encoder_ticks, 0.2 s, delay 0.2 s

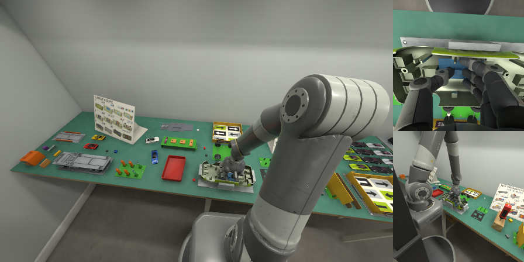R joints 17 19 16 139 -20 27 -83, 405 -11 56, 0 0 -100, 6 100 0, 17, tips 0 -22 176, 30 10 178, 0 18 178, -30 22 178. Torso joints 739. Base. Camera 21 163 810, 70 5 -71, 8 -100 0
2238,2262,2228,3631,1823,2356,1098,17,0,-22,176,30,10,178,0,18,178,-30,22,178,739,0,0,2048

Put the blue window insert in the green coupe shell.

2237,2263,2228,3631,1822,2356,1099,0,0,-13,173,30,7,177,0,13,177,-30,17,177,739,0,0,2048
